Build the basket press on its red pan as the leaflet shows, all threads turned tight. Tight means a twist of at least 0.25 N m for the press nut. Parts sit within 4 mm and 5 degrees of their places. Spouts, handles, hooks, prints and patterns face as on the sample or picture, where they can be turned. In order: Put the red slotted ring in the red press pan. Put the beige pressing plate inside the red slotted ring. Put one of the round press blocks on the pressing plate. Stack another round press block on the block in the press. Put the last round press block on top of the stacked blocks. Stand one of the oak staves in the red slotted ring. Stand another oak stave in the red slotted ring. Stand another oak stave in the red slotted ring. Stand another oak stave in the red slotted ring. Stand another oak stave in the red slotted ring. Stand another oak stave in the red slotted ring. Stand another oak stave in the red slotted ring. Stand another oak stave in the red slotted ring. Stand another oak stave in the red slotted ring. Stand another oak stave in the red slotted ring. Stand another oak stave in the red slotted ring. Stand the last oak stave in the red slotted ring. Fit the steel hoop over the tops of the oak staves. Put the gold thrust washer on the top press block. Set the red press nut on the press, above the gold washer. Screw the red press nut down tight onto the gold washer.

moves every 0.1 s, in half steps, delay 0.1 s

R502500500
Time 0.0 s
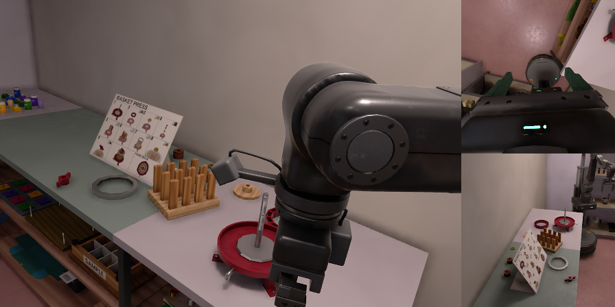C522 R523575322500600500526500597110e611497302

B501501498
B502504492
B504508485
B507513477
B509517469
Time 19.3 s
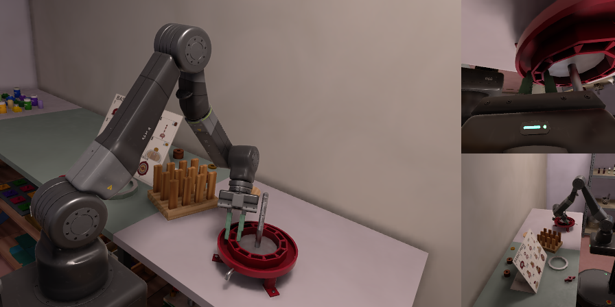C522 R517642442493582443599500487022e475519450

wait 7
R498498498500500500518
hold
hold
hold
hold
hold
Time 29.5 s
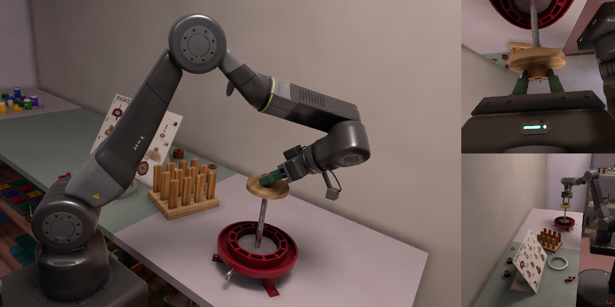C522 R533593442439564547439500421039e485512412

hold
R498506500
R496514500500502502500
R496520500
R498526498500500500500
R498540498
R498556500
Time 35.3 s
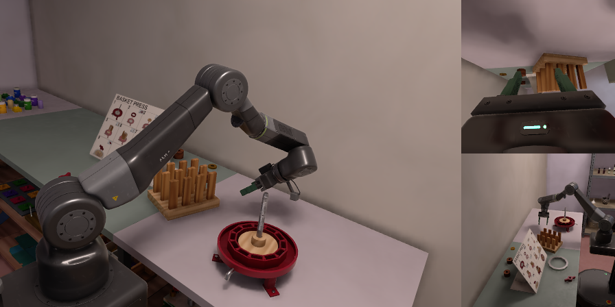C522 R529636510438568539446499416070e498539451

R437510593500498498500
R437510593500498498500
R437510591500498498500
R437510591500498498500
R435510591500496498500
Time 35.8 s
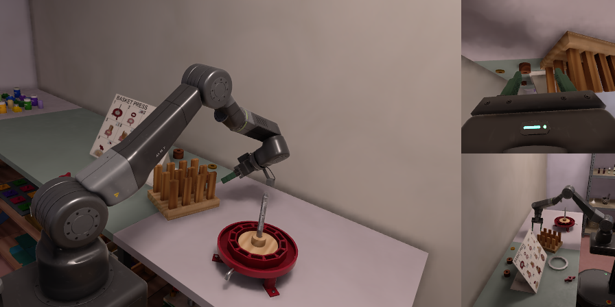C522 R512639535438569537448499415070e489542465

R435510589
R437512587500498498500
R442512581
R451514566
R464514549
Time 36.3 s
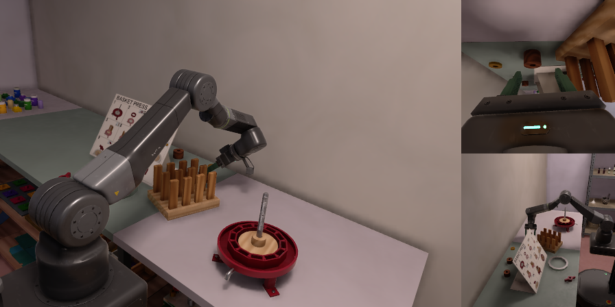C522 R496643558438571535450499414070e480548478

R478514530
R489512513
R496504502502498500500
hold
R500498498
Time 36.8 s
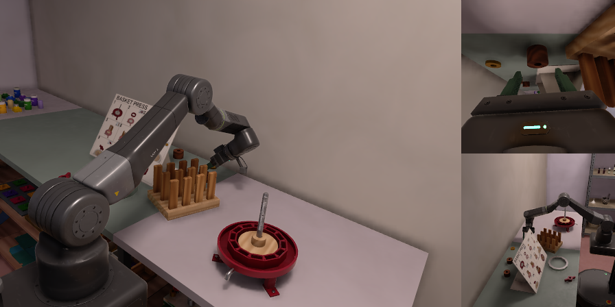C522 R492646564438570535450500413070e477552483

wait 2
R498508498
R494518500500500498500
R488530503
R486536505
R486536505
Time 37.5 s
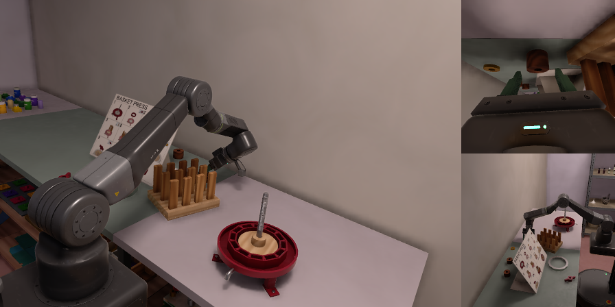C522 R490651565439571535450500413070e477554484

R490528505500500500460
R492520503500502500460
R494512502500502500460
R496504500500500500500
R498500498500500500460
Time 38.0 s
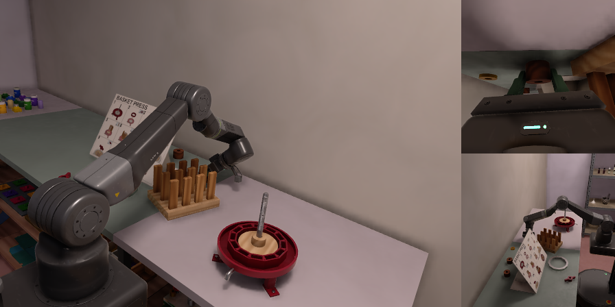C522 R488657566439571536450500414049e477558486

R498500498500500500490
R498500498500500500490
R500500498500500500490
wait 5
R498488498
R500472498
R502442496
R505418490
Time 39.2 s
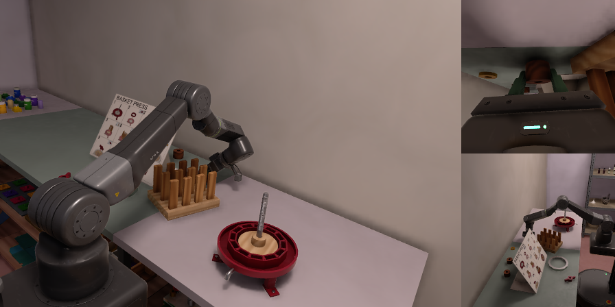C522 R488656566439571535450500414049e476557486

R510402479500502500500
R518398469
R526402454500502500500
R533412441500502500500
R540426429500502500500
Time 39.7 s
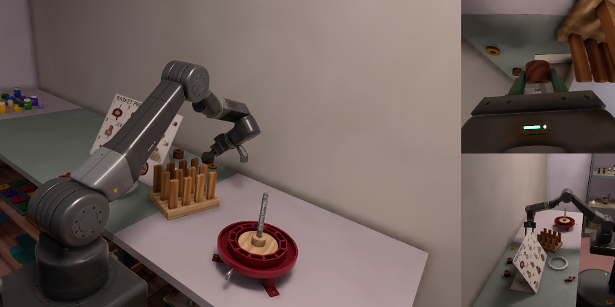C522 R492631560440571536448500414049e474541476

R544438420500502500500
R549452414500502500500
R551462410500502500500
R551470408498502500500
R549472406498502500500
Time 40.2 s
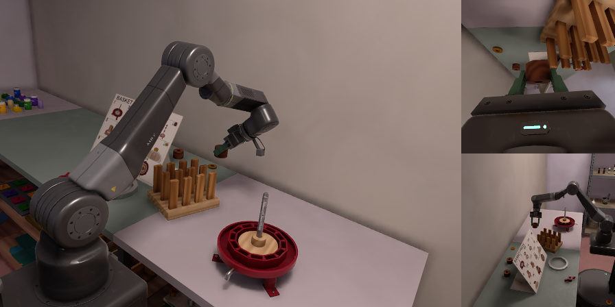C522 R503617541441571538446501416049e477528461

R546474402500504500500
R542474400
R538474399500502500500
R536474399498502500500
R532474399498502500500
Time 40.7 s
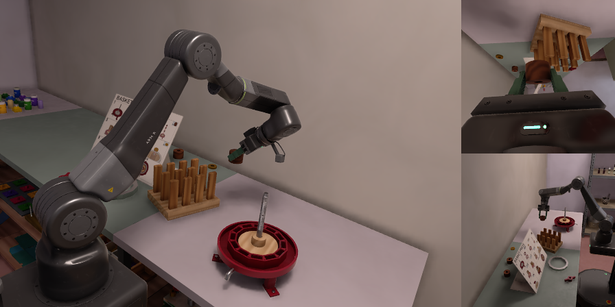C522 R517609513442571540444501417049e481521447

R530474397500502500500
R526474398500502500500
R524474396500502500500
R522474396498502500500
R522474396500502500500
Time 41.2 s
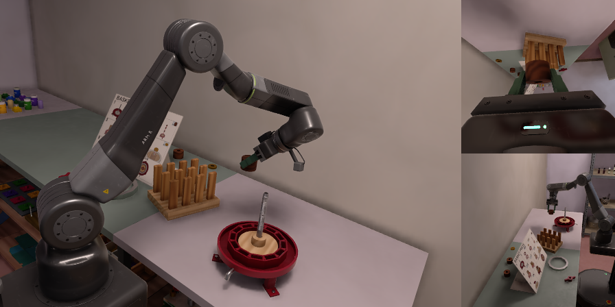C522 R525602485443571541442500419049e481515432

R518474394500502500500
R516476394498502500500
R514476399498502500500
R514478403500502500500
R511486415500502500500
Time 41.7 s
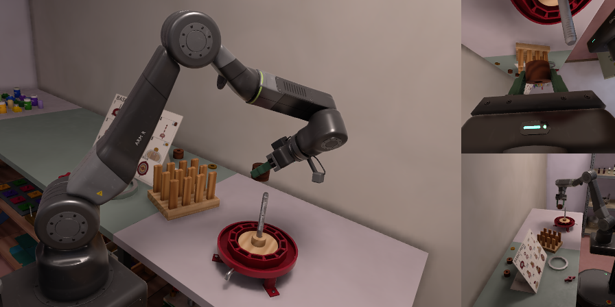C522 R531596458444571543440500420049e481511420

R507494433
R503502458
R500506476
hold
hold
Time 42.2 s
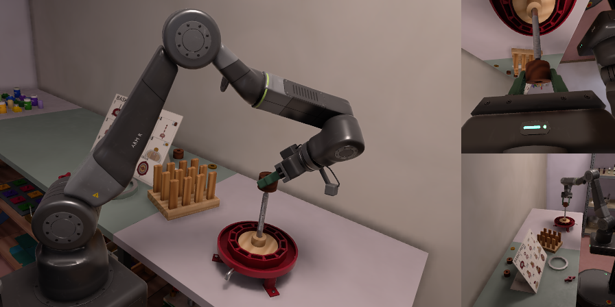C522 R533595442444571543439500421049e482511413

hold
hold
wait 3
R496506500
R494514500
R496518500
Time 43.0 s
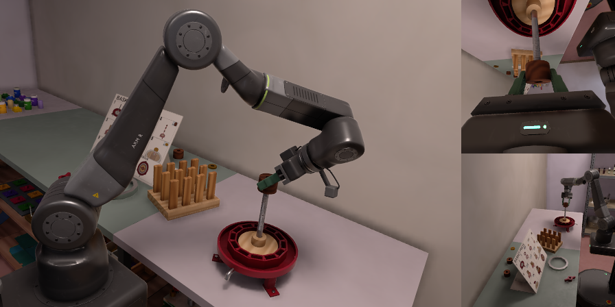C522 R533596442444571543439500421049e482511413

R498522500
R498534498
R496546498
R498558500
R498564500
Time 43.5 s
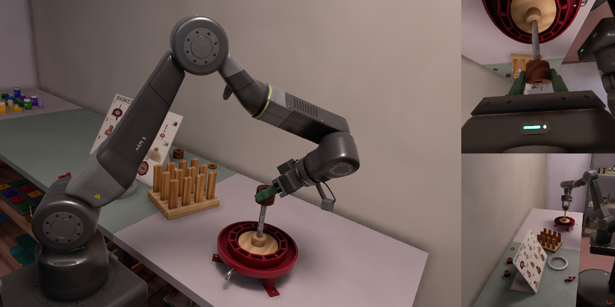C522 R533606442444571543439500421049e486513414

R498568500
R498568500
R498566500
R496562498
R496552498
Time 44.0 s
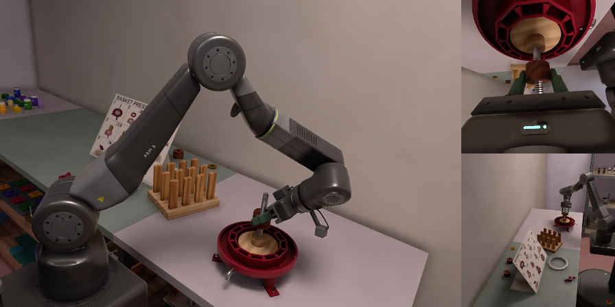C522 R533624442444571543439500421049e494520416

R498538500
R498524500
R498514500
R498506500
hold
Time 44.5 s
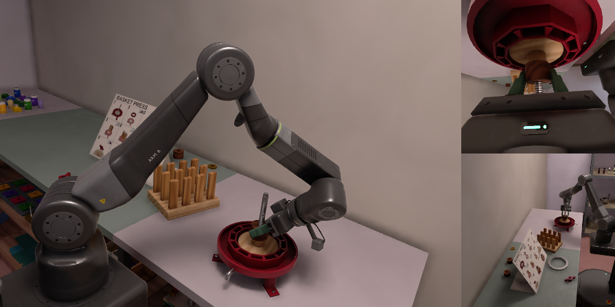C522 R533632442444571543439500421049e499524417

hold
R498498500
hold
hold
hold
R498500500500500500521
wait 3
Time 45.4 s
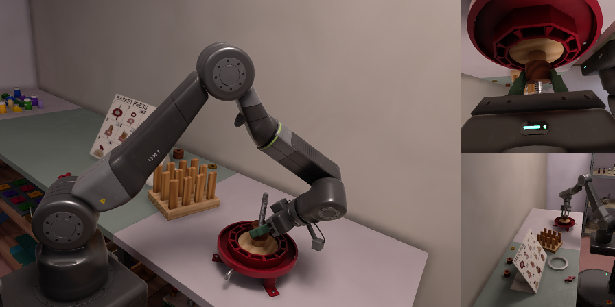C522 R533632442444571543439500421049e499524417

hold
hold
R496494500
R496484498
R500476496
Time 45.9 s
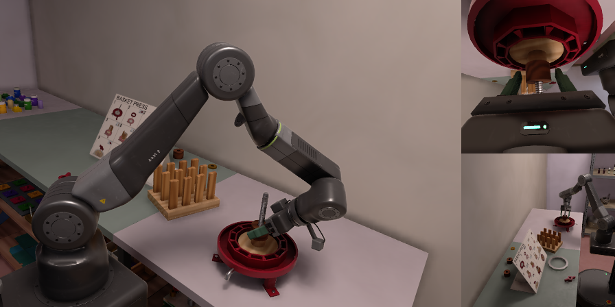C522 R533631442444571543439500421070e499524417

R511470489
R529468484
R551470482502500500500
R564476495502500502500
R560484525502502504500
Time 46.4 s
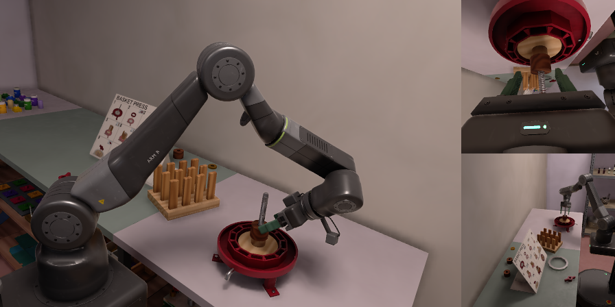C522 R539624439444571543439500421070e499524415

R547490558502502504500
R529498586504502504500
R510504602504504504500
R490508607504504504500
R474508606504504504500
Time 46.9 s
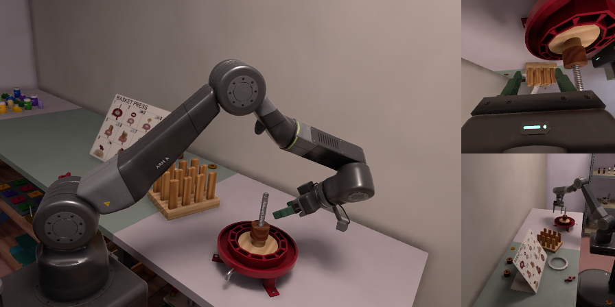C522 R550623458442567546437500422070e506532422

R464508605504504504500
R458510602504504504500
R452510600504502504500
R448510598504502506500
R446510599506504506500
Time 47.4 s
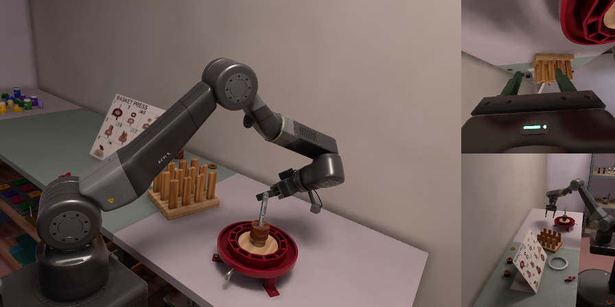C522 R540626486440563550436500423070e502533435

R446510597506504504500
R445508595504504504500
R443508595504504506500
R443510595504504506500
R441510595504502504500
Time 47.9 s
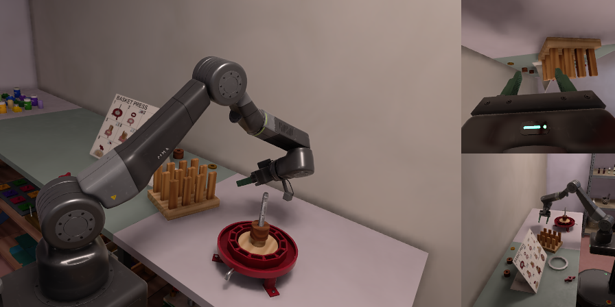C522 R526629512439558554433500426070e497534447

R441508593504502504500
R439508593506504504500
R439510593506504504500
R439510593504502504500
R439510591504502506500
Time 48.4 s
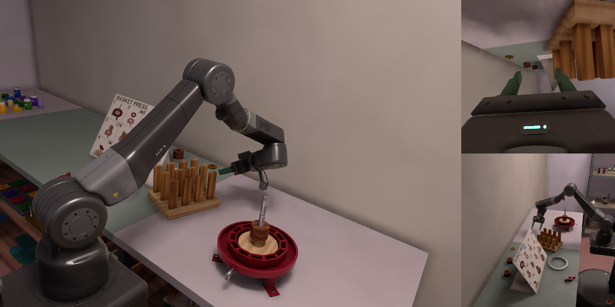C522 R510632537438553558432500427070e490538460

R439508591504504506500
R439508591504504504500
R439508591506504504500
R437510589506504506500
R439510589506504506500
